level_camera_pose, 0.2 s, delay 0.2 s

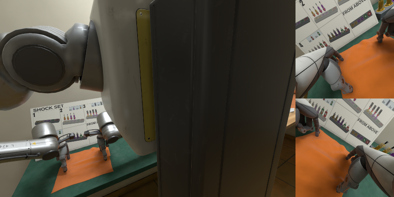R -274 461 629, -2 99 -14, -45 12 88, 63, tips 10 -2 134, 16 107 135, 7 47 80, -11 44 71. L -435 462 569, 13 99 -6, 45 -11 -89, 60, tips 11 -1 134, 16 -108 134, 7 -47 80, -11 -44 71. Base. Camera 482, -1 25 97, 100 6 0
R432615407498599486455512588063t500500500i500500500m500500500r500500500 L391616392513599494545489411060t500500500i500500500m500500500r500500500 B500500500

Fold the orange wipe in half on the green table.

R431616409498599485455512588063 L391616392513599493545488412053t500499500i500514503
